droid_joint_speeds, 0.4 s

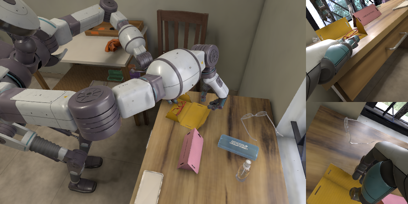R joints 135 19 -104 71 85 -79 79, 903 -21 877, -30 15 -94, 84 -42 -34, 19, tips 22 39 153, 30 78 154, 6 78 154. L joints 120 65 -113 118 68 -13 21, 656 157 708, 6 -33 -94, -71 65 -27, 35, tips 73 -128 91, 37 -178 119, 7 -190 126. Torso joints 293. Base. Camera 766 -667 1548, -12 69 -71, 99 8 -10

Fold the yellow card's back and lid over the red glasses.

[-0.15, -0.04, 0.03, -0.21, 0.02, 0.05, -0.16, 0.83, 0.000, -0.008, 0.002, 0.000, 0.001, 0.003, 0.000, 0.003, 0.001, 0.00, 0.00, 0.00, 0.00, -0.01, 0.00, 0.01, 0.83, 0.000, 0.000, 0.000, 0.000, 0.000, 0.000, -0.001, -0.006, -0.005, 0.000, 0.000, 0.000, 0.000]
